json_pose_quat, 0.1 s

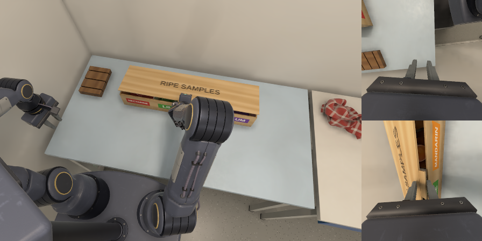R 533 -153 138, 66 0 -75, -75 0 -66, 26. L 291 319 243, 0 -1 -100, -98 20 0, 26. Base. Camera 37 -225 1003, 42 8 -90, 19 -98 0
{"right": {"position": [0.533, -0.153, 0.138], "rotation": [0.250, -0.661, 0.662, -0.249], "gripper": 0.026}, "left": {"position": [0.291, 0.319, 0.243], "rotation": [0.002, 0.631, -0.776, 0.003], "gripper": 0.026}, "base": [0.000, 0.000, 0.000]}

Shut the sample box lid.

{"right": {"position": [0.533, -0.153, 0.137], "rotation": [0.251, -0.661, 0.661, -0.253], "gripper": 0.025}, "left": {"rotation": [0.002, 0.631, -0.776, 0.002]}}
